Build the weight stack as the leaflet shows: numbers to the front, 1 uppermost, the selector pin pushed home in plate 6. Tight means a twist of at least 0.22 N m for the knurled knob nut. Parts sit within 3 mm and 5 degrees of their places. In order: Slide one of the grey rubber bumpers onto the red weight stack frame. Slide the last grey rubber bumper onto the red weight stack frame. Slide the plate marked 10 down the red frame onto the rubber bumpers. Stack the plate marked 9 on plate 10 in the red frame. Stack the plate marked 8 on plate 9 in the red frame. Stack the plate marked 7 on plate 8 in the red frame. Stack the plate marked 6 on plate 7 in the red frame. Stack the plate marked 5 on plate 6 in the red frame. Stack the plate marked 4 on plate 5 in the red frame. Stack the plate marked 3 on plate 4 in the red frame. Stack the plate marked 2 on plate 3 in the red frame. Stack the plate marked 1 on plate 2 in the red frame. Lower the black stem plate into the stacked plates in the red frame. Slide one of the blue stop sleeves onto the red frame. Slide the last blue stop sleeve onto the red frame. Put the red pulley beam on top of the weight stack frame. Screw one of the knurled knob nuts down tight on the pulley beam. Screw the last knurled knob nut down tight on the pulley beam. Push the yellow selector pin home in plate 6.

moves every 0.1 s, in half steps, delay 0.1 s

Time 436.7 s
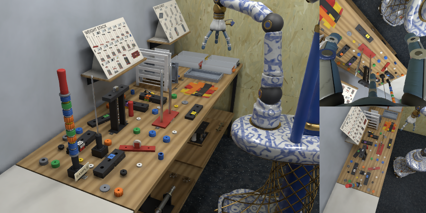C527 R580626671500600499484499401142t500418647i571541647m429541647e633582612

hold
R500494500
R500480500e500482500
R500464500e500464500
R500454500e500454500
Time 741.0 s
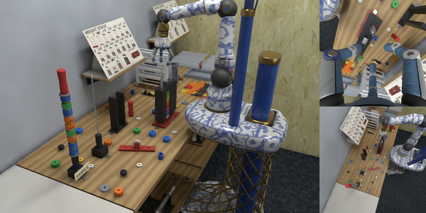C527 R503644656497600502410496543057t500463646i532518646m469518646e584570637

R487480398t500511498i487493497m512493497
R499512385t500503500i498499500m501499500e504500502
R508530374m498501501e502500502
R510538370e495500493
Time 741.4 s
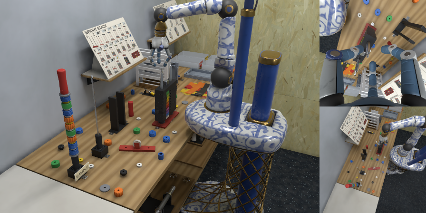C527 R501641634497600502410497543046t500468646i527516646m474515645e584570635

R510548374498500498500e484498480
R510556378
R506570390496500500500
R505586400496500500500
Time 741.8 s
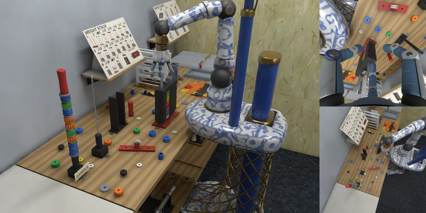C527 R503652608498600502410497543053t500466646i530517647m470517647e581569631

R504600412
R501610418
R501612422496500500500
R501612422
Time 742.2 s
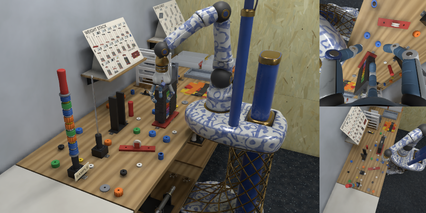C527 R503671592499600502410498543053t500465646i530518647m470517647e572569615

R501614424
R501614424498500500500e447540395
R500612426e447550399
R500610428e448556412
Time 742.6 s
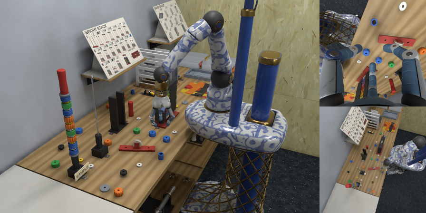C527 R503698574500600501410500544053t500465646i530518647m470517647e560576594

R499604441e449556430
R499594458496500502500e454554445
R499572476e462542464
R499550490
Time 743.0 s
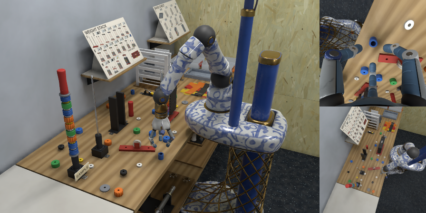C527 R503719562501600501410500544053t500465646i530518647m470517647e549588577

R498526498
R500510500
hold
R500498502500500500500
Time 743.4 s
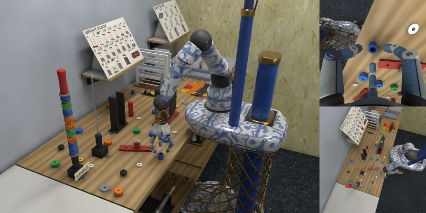C527 R503724562500600500410500544053t500465646i530518647m470517647e546592574

hold
R500500500t500501500i499499500m502499500
R500506502t500504500i496497500m504498500
R500512502
R500520504t500504499i494497498m506496498
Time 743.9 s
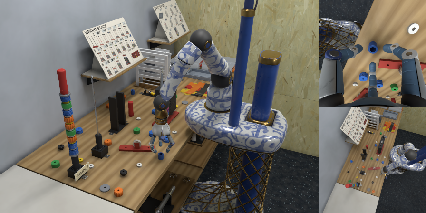C527 R503724562500600500410500544050t500467646i529517647m472516647e545592574

R500528504t500500501i499500500m501499500
R499534506t500503500i495497499m505497499
R497534506t500500501i501501501m498501501
R500528504
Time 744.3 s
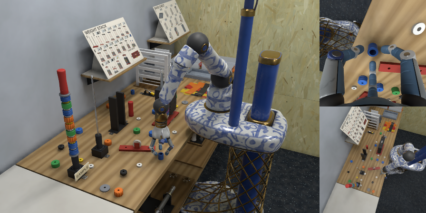C527 R503730563500600500410500544042t500470647i525514646m476514646e542595573

R500518502t500499500
R500508500
R500502500
hold
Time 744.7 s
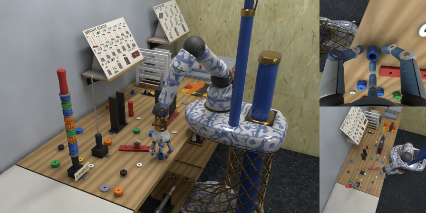C527 R503734563500600500410500544044t500470647i526515646m474515647e539598573

hold
Rt500502500i499499500m502499500
Rt500507500i494496500m506496500
Rt500512500i490494500m511494500
Rt500512500i490494500m511494500
Rt500502499i497498499m503498499
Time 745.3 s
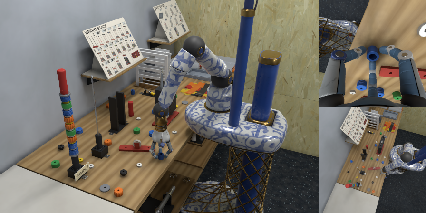C527 R503734563500600500410500544032t500477647i521512647m479512647e538598573

Rt500505498i493496497m507496497
Rt500509495i488493493m512493493
Rt500511495i486492493m513493493
hold
